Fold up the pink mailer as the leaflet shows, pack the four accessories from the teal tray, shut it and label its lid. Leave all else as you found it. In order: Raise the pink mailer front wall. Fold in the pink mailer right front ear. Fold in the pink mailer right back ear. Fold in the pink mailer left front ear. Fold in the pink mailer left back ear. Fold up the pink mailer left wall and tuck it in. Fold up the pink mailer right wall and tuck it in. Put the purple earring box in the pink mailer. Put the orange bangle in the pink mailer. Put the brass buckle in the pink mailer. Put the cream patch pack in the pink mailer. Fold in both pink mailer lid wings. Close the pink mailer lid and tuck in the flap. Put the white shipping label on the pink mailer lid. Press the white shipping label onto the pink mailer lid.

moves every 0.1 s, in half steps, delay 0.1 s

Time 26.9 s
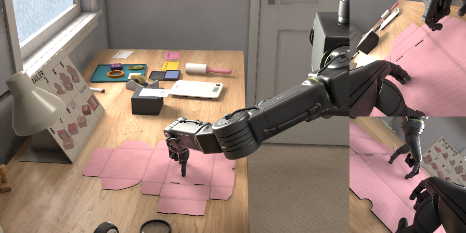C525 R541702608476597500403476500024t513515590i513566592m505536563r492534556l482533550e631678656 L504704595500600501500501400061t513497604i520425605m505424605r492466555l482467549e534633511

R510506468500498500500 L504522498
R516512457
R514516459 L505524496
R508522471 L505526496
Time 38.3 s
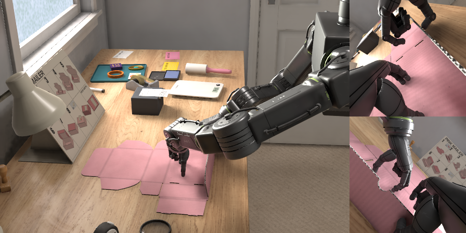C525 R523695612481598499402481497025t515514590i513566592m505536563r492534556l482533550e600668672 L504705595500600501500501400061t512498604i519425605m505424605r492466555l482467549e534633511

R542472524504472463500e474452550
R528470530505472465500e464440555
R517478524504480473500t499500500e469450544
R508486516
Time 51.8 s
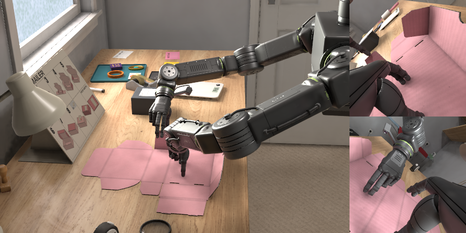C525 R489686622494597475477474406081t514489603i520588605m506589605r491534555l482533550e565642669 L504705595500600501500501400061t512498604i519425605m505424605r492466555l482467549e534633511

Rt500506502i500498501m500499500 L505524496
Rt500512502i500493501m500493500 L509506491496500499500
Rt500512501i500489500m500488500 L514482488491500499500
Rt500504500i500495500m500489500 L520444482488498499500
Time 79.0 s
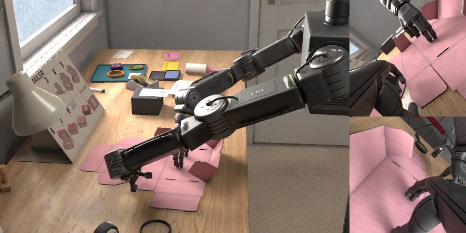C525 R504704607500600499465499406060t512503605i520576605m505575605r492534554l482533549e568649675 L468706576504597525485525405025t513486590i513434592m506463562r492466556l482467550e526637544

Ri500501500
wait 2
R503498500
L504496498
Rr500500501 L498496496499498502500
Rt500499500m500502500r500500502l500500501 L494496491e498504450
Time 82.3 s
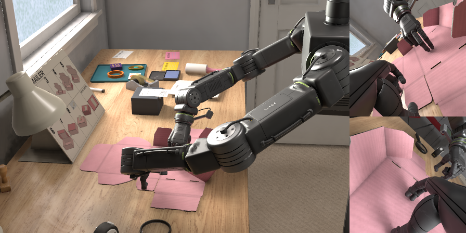C525 R504704607500600499465499406061t512503605i520577605m505576605r492534556l482533550e568649676 L476700570502597526494526404025t513486590i513434592m506463562r492466556l482467550e531637504

R490500532503504500500 L505516503
R490512528 L504524505
R496520517 L502526504
R498524506 L502526504500500500500
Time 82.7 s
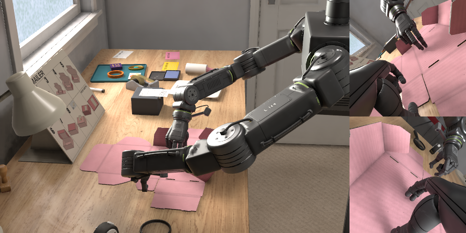C525 R502704612500600500464500407061t512503605i520577605m505576605r492534556l482533550e568648677 L476703571502597526494526404025t513486590i513434592m506463562r492466556l482467550e532638505

R502524501 L504526505
R503524502m499501501 L504520508
L502512514
Rt501501500 L501504520
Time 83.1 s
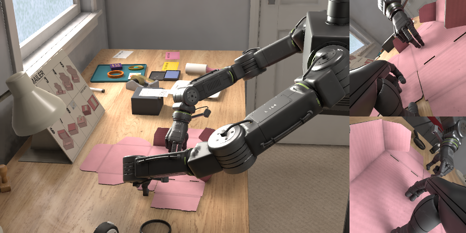C525 R502704612499600500464500407062t512502604i519576605m505575604r492534556l482533550e568649676 L477707572502597526494526404025t513486590i513434592m506463562r492466556l482467550e532641508

Ri501500500m500502501 L502500518
R502524504501502498500m499503501 L501498516
hold
Rm499504502 L502500511
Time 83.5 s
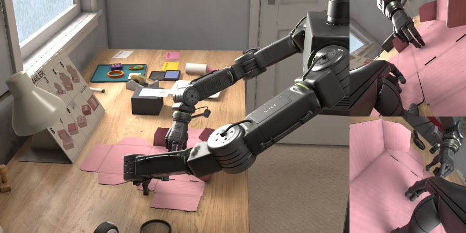C525 R502705612499600500463500407062t512501604i520576605m506574604r492534556l482533550e568649676 L477707573502597526494526404027t513488591i513434592m506463562r492466556l482467550e531641509

Rm499505502
Rt502503501 Lt500497500
Ri500501501m499506502
L501498508t500496499
Rt502503500m498507502 L501494508t500495499
Rt502503500i500502500 L502488511
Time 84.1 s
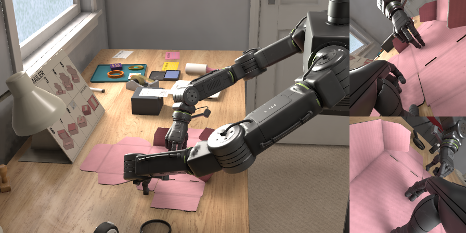C525 R502704612499600500463499407062t512501605i520576606m506575605r492534556l482533550e568649676 L477706573502597525494525403028t513489591i513434592m506463562r492466556l482467550e531641510

Rm498507502 L502480511t500494498
L502476514t501494498e494482491
Rt502504501m498508502 L502474514t501493498
L503470520t501493497
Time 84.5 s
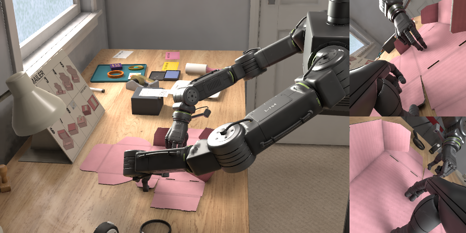C525 R502704612499600499463499407062t512501604i520576606m506575605r492534556l482533550e568649676 L477704574501597525494525404028t513489591i513434592m506463562r492466556l482467550e531640508

L504466525
Rm498509501 L506464529t501493497
Ri501502499 L507464535
Rt503505500 L507474535t501495498
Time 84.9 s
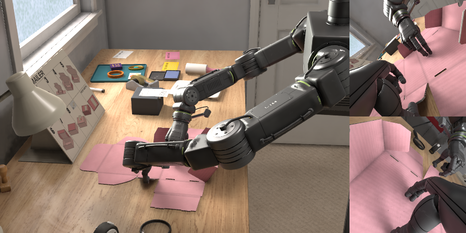C525 R502704612499600500463499407062t512501605i520576606m505575605r492534556l482533550e568649676 L477697576501597525494525403024t514485589i513434592m506463562r492466556l482467550e530636506

Rm498510501 Lt501497499
Ri499500500m498510502 Lt501499500
Ri499499500 L501504508t500501501
Lt500502502
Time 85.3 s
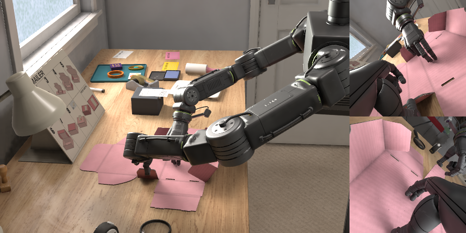C525 R502705612499600500463500407062t512502604i520577605m505576605r492534556l482533550e568649676 L478694579501597525494525404020t514482588i513434592m506463562r492466556l482467550e530634506

Lt500503502
Rm498510502 Lt500504502
hold
Rt504504501 Lt499503502
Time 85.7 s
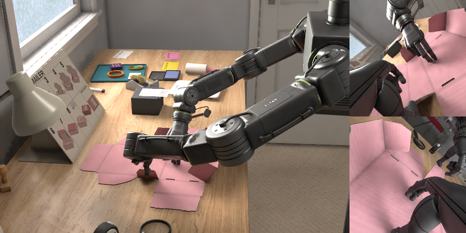C525 R502704612499600500463499407062t512502604i520577605m505576605r492534556l482533550e568649676 L478694579501597526494526404024t514485590i513434592m506463562r492466556l482467550e530634506

hold
hold
L504500522
Rm498511502 L508496540
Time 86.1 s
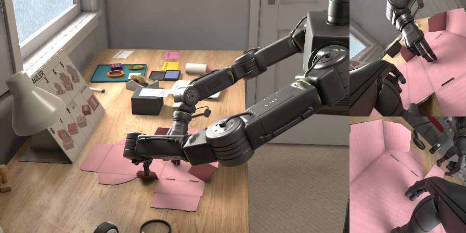C525 R502704612499600500463499407062t512502605i520577605m505576605r492534556l482533550e568649676 L478694579501597526494526404026t513488591i513434592m506463562r492466556l482467550e530634506

L512496560
L513506568
L514520571
Rt505503501m498512502 L512534570e492516546
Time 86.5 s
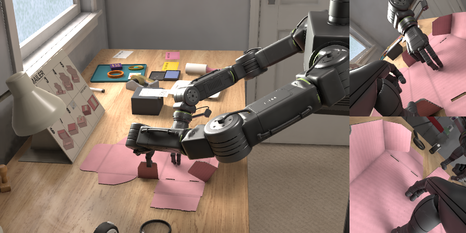C525 R502704612499600500463499407061t512503605i520577605m505576605r492534556l482533550e568649676 L480691587501597525494525403023t513484589i513434592m506463562r492466556l482467550e528633508

L511544561t500506502e494520547
Rt505502500m498511501 L509540557t500505501
L509536546t500502500
L507538535
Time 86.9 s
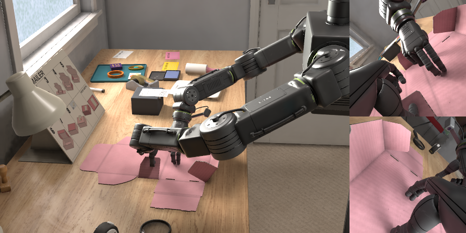C525 R502704612499600499464499407061t513503605i520577605m506577606r492534556l482533550e568649677 L482697598502597526494526404027t513488591i513434592m506463562r492466556l482467550e527636516

Rt504502500 L506540526
L503536520
Rt504501500 L502526514t500499500
Lt501499500
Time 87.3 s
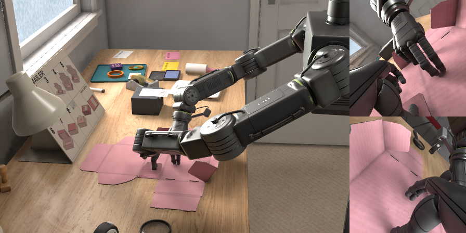C525 R502704612499600499464499407061t513503604i520577605m506577605r492534556l482533550e568649677 L483703602502597526494526404027t513489591i513434592m506463562r492466556l482467550e528640522

Rm497511501 L500506503
Rt504501501 L498500499t501499500
L497480490
Rm496511501 L494456481
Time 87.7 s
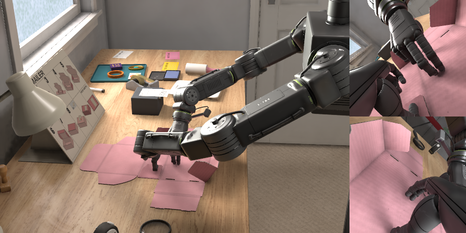C525 R502704612499600499464499407062t513503604i520577605m506577605r492534556l482533550e568649677 L483704603502597526494526404026t513487591i513434592m506463562r492466556l482467550e528641523

L488430465t501499500
Rm497510501 L486416451e490448441
Rt504501500 L484418450
L487434456t499500500
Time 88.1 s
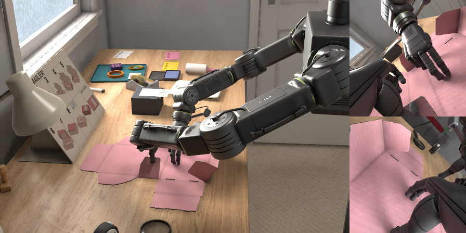C525 R502704612499600500464499407062t513503605i520577605m505577605r492534556l482533550e568649676 L481693597501597526494526404025t514487591i513434592m506463562r492466556l482467550e527636516

L491460471
L493480485
hold
Rm498509501
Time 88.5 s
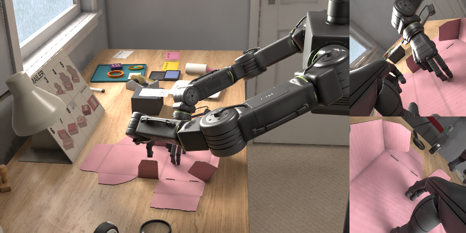C525 R502704612499600499464499407062t513502604i520577605m505577605r492534556l482533550e568649676 L480686592501597526494526404025t514487591i513434592m506463562r492466556l482467550e526630510

Rt503501501
hold
hold
hold
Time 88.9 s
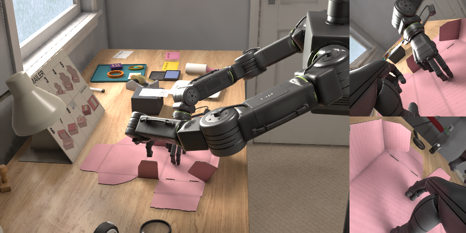C525 R502704612499600500463499407062t513502605i520577605m505577605r492534556l482533550e568649676 L479685592502597526494526404025t513487591i513434592m506463562r492466556l482467550e526630510

L496504499
hold
hold
Rt503500499m499509501
hold
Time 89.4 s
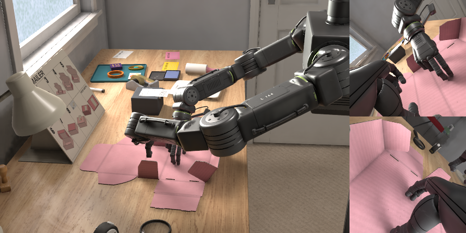C525 R502704612499600500463500407062t513502605i520577605m505577605r492534556l482533550e568649676 L479686592502597526494526404025t513487591i513434592m506463562r492466556l482467550e526631511

hold
hold
R513504499t503497500i500503500m498512501 L502502480498500499500
R522486496 L507502456496500499500
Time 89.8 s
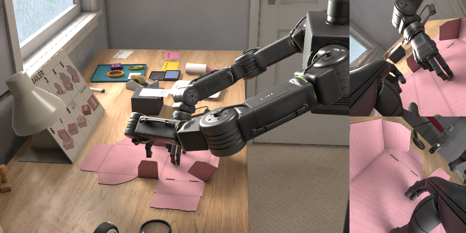C525 R502705612499600500463499407063t513502604i520577605m505577605r492534556l482533550e568649676 L479686592502597526494526404025t513487591i513434592m506463562r492466556l482467550e526631511

R544480489t502496500m499512501 L512502423493500500500
R561482482t498498500 L520498402489500502500e523478428
R556496486t497499501m502495500 L525498385487502501500e530474423
R539514490m502491500 L525500381487502501500e533476425
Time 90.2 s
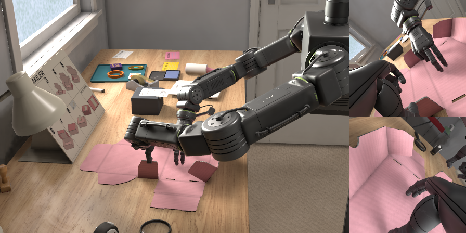C525 R507703611500600500463500407074t515498604i520580605m503590606r492534556l482533550e571648680 L480687582502597522494522403025t513487591i513434592m506463562r492466556l482467550e529629502

R517530497 L528514383490502500500e541488428
R507534500 L535530388494504498500e543498435
R504526501t500501500m500498500 L546550400501508498500
L551566414508512499500
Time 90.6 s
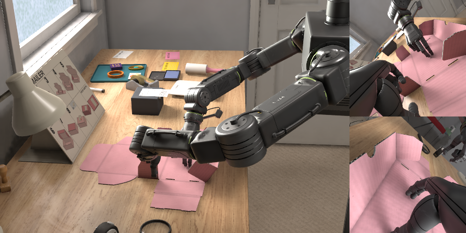C525 R512704610500600500463500407070t513498605i520580605m506581605r492534556l482533550e573650681 L484687564501599517493517402025t513487591i513434592m506463562r492466556l482467550e535626489

L549572430511512498500
Rt501502500 L545568443511510498500
Rt501503500 L534556463508508499500
Ri500501501 L521544481
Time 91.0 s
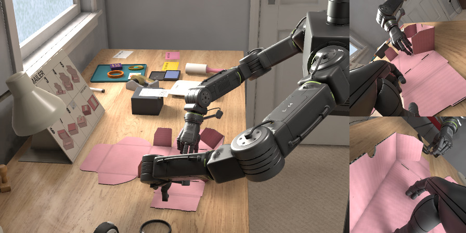C525 R512705609499600500463499407071t512497604i520579605m505581604r492534556l482533550e573650681 L493699549503598522487522403025t513487591i513434592m506463562r492466556l482467550e543631483

Rt501504500m501498502 L511538495501502498500
L505532503
Rt501504501 L503522510
Rm501497502 L502510514
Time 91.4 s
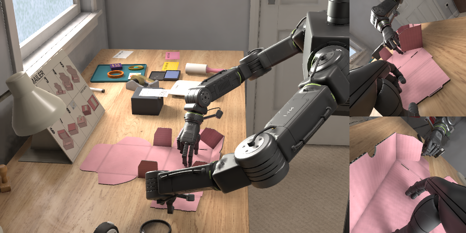C525 R512705610499600499463499407071t512497604i520580606m505581605r492534556l482533550e573650681 L496706547504597524485524404025t513487591i513434592m506463562r492466556l482467550e544635483

Rt501504501 L503504517
Ri500501499 L503502520
Rt501505501
Rt501506501 L504502515
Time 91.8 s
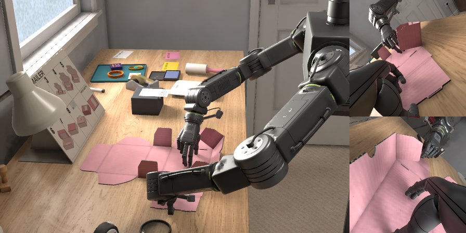C525 R512705609499600499463499407071t512497604i520579606m505580605r492534556l482533550e573650681 L496707548503597523485524404027t513488591i513434592m506463562r492466556l482467550e544635484

L502496514
Rt501508501m501498503 L502490514t499496499
L504482515e497488498
Rt501509501i500499500 L504474515t499494498
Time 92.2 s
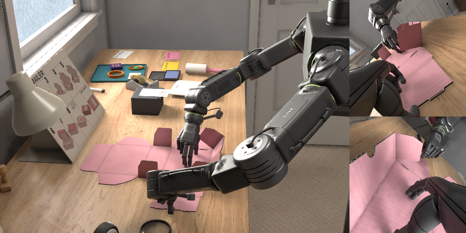C525 R512705609499600499463499407072t512496604i520581605m505580604r492534556l482533550e573650681 L496706549504597523485523404029t514491592i513434592m506463562r492466556l482467550e544635484

Rm500499503 L505470518t500492497
Rt501509501 L505466521t500491496
Rt501509501 L505462528t501491496
Rt501509501 L506458533t500494497
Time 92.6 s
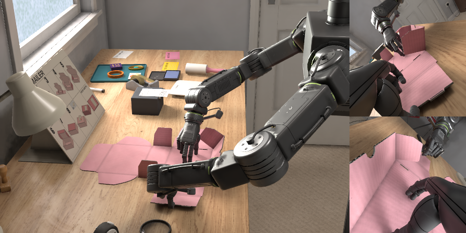C525 R512705609498600499463498407069t513497604i520580605m505578605r492534556l482533550e574650681 L496702550504597523485524404027t513489591i513434592m506463562r492466556l482467550e544632483

Rm500500502 L506456529t500502501
L505458528
Rt501507501 L503472520t500503502
L501486513
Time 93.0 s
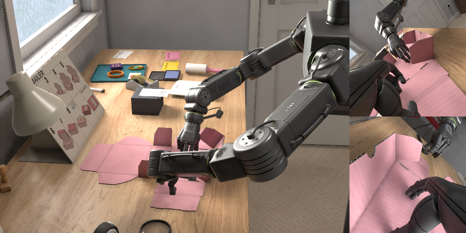C525 R512704610498600499463498407068t513499604i520580605m505580606r492534556l482533550e574650681 L497695555504597523485524404024t514485590i513434592m506463562r492466556l482467550e543630482

L501494506
Rt501507501
hold
hold
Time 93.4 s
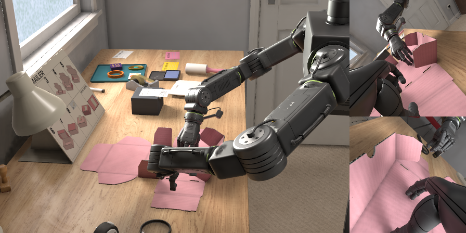C525 R512704610499600499463498407068t513499605i520580605m505579605r492534556l482533550e573650681 L498693557504597524485524404025t514486591i513434592m506463562r492466556l482467550e543629482

R503526502t501507501m500500501 L496512485
R503528502 L493524468
Rm500501501 L491536454
L490542451
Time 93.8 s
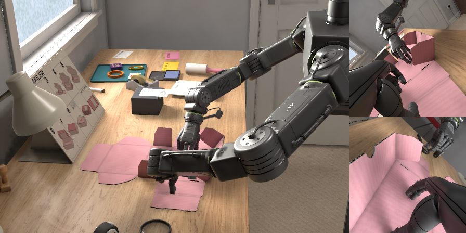C525 R512705609499600500463499407069t513499605i520580605m505579605r492534556l482533550e573650681 L497695554504597524485524404025t514486591i513434592m506463562r492466556l482467550e543630482

Rm500501502 L492540463e503510502
L496536475
Rm500502503 L496532488
R505528503 L499532494
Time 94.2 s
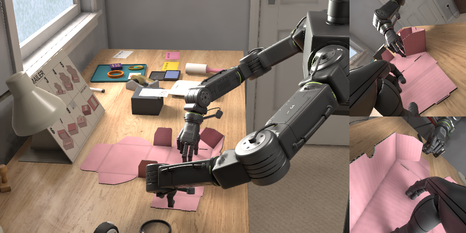C525 R512705609499600500463499407069t513498605i520580605m505579604r492534556l482533550e573650680 L496702548504597524485524404025t514486591i513434592m506463562r492466556l482467550e544632482

L498530499
L499528502
L500520507
Rm500503502 L502512511
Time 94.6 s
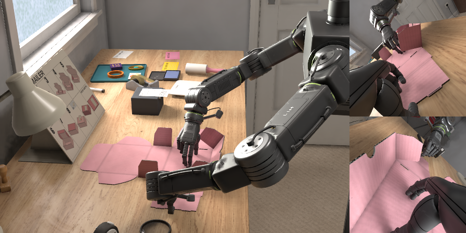C525 R512704610499600499463499407068t513499605i520580605m505579605r492534556l482533550e573650681 L496706547504597524485524404025t514486591i513434592m506463562r492466556l482467550e544634484

L503504517
L505502518
L503502517
hold
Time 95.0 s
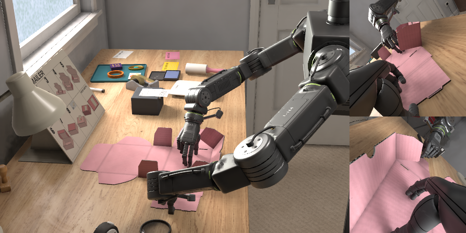C525 R512705609499600500463499407069t513498605i520580605m505579605r492534556l482533550e573650681 L496707549503597523485524404027t513488591i513434592m506463562r492466556l482467550e544635484

Rm501504503 Lt500498499
hold
Lt499497499
Rm501505502 Lt500496499
Rt501508500 L503502510
Rm500506502 L502498511t500495499
L502494511
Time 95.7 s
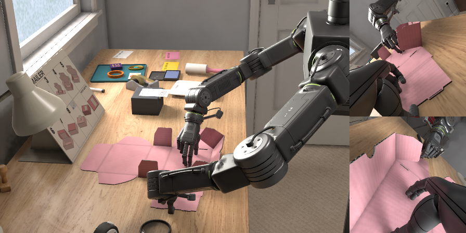C525 R512704609498600499463499407069t513498604i520580605m505579605r492534556l482533550e573650681 L496707549503597523485523404028t513489591i513434592m506463562r492466556l482467550e544635484

Rm500506502 L502490511t501494498
L502484511t501493498
L504482512t501493497
Rt500508501 L502480514t501492497
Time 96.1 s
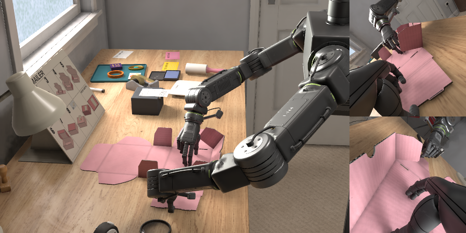C525 R512705610498600499463498407069t513498604i520580605m505579605r492534556l482533550e574650681 L496706549503597523485524404028t513490592i513434592m506463562r492466556l482467550e544634484

Rm500507502 L503478517t501492496
L505482518t501492496
Rt500509501 Lt501492496
L504496515t501492496
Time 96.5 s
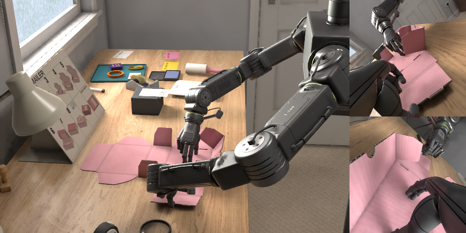C525 R512705609498600499463498407069t513498604i520580605m505579605r492534556l482533550e574650681 L496702549503597523485523404027t514488591i513434592m506463562r492466556l482467550e544633483

Rt501509502m500508502 L504500515
Lt502493497
hold
hold
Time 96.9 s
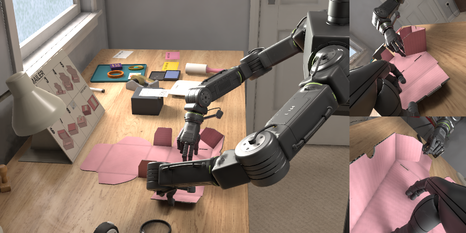C525 R512704609498600499463499407069t512498605i520580605m505579605r492534556l482533550e574650681 L496701549503597523485523404025t514486590i513434592m506463562r492466556l482467550e544632482

Rt501509501m500509502 L505492521
L507480525t501495498
Rm500510501 L507470532e495484497
L508468537t501496498e494484498
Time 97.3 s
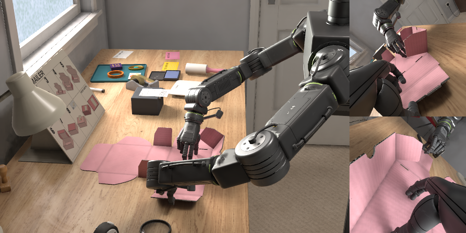C525 R512704609498600499463499407068t512498605i520580605m505579605r492534556l482533550e574650681 L496700549503597523485523404024t514486590i513434592m506463562r492466556l482467550e544631482

Rt501509500 L509470543e492486501
L511476547t501498499
Rm501509501 L512488555t502500500
Rt501507500 L515500562t502501501
